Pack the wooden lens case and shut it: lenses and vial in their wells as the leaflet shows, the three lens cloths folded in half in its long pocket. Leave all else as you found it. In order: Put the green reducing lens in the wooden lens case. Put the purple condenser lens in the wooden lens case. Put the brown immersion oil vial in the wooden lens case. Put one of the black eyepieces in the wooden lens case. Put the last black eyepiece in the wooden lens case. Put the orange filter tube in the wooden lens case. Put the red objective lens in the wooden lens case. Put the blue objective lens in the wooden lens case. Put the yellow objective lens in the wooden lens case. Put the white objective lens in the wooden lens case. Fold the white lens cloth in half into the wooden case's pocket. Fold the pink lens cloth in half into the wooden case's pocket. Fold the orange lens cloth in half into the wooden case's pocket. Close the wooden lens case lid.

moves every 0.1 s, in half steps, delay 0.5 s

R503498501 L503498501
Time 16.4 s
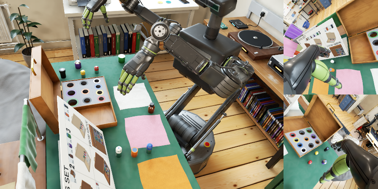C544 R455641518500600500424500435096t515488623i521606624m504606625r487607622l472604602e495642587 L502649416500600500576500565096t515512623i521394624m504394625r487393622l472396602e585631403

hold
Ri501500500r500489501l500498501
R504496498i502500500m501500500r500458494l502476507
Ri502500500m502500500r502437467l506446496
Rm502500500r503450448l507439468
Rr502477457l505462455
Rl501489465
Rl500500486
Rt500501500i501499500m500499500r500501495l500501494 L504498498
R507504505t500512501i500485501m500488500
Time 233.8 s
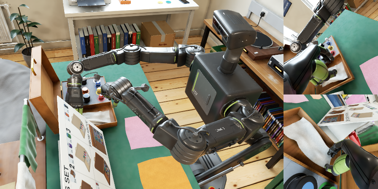C544 R439708422483596479529485406028t515525624i524569625m506568626r490540566l478539559e500668494 L482684423487599506529509405029t515475624i524431626m506432625r490459566l479461559e545645345

R506502490
R508502489t501501500
R508500489
R506500490t502501500
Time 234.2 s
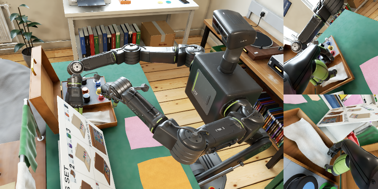C544 R440708421484596476529482406029t514525624i524569625m506568626r490540566l478539559e500668494 L482684423487599505529509405029t515475624i524431626m506432625r490459566l479461559e545645345

hold
hold
hold
R504492500 L508498498
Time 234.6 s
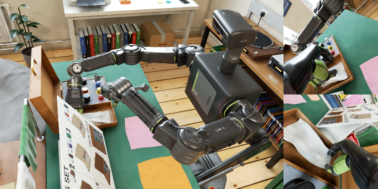C544 R440708419484596476529482406029t514525624i524569625m506568626r490540566l478539559e500668493 L482684423487599505529509405029t515475624i524431626m506432625r490459566l479461559e545645345

R504480500t502501500 L517496498499500498500
R502464499502502499500t500501500 L526496497499502498500
R502452499503502496500t499500500 L532494496
R506444499503500496500 L536494494
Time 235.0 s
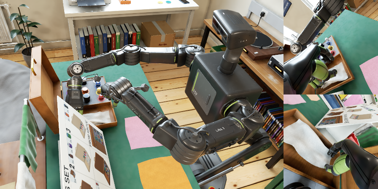C544 R440708418484596476529482406029t515525624i524569625m506568626r490540566l478539559e500668493 L482684423487599506529509405029t515475624i524431626m506432625r490459566l479461559e545645344

R509444500504500498500 L537494493499500498500
R517446502504500498500 L541494496498502496500
R528452505505502497500e504472523 L541494496
R539462508505502497500e504478537 L538496495501502497500
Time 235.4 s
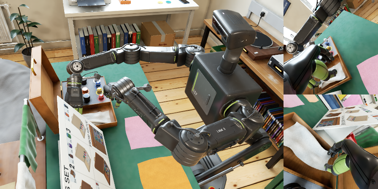C544 R440702419485596477528482406028t516526624i524569625m506568626r490540566l478539559e500665492 L486683423488599505529508405029t515475624i524431626m506432625r490459566l479461559e547644342

R549472510503500496500e507484546 L538496495
R553484509503500496500 L538494495499502498500e516490484
R554488511503500496500 L538496495499502498500e516488484
R556488510503500496500 L538498495
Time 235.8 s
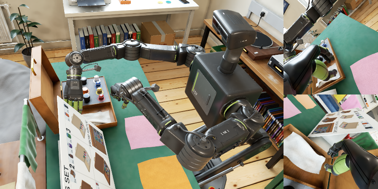C544 R444691419487597480527484405028t515526624i524569625m506568626r490540566l478539559e500659494 L494683422489599504528507404029t515475624i524431626m506432625r490459566l479461559e551642338

R556492510504502495500 L538502495498502496500
R555490508 L537500493
R554490511503500496500 L537502493
R556490510504500495500 L537506493501502497500
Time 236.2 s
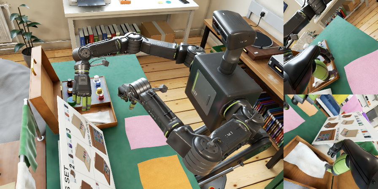C544 R454687421488598483527486405028t515526624i524569625m506568626r490540566l478539559e501656505 L502682421491599505527507404029t515475624i524431626m506432625r490459566l479461559e554641334

R555490508 L537508493
R555494504504500498500 L537510493499502498500
R556496499504500495500 L537510493499502498500
R556498490504500495500 L536512491e517500486
